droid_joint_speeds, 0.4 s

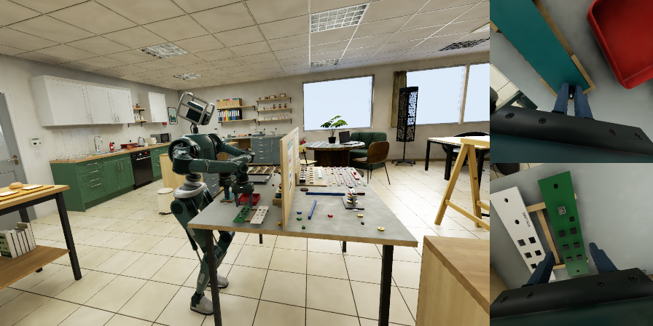R joints 85 61 -98 108 -96 79 -42, 432 -286 54, 0 0 -100, -100 0 0, 66. L joints 71 -6 -94 101 -109 92 -30, 266 -116 32, 1 0 -100, 68 -74 0, 12. Torso joints 413. Base. Camera 778 -1339 492, -29 94 -19, 96 28 -7

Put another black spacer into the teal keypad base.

[-0.14, -0.05, -0.05, -0.08, -0.10, -0.14, -0.03, 0.40, 0.00, 0.00, 0.00, 0.00, 0.00, 0.00, 0.00, 1.00, 0.000, 0.000, 0.000, 0.000]
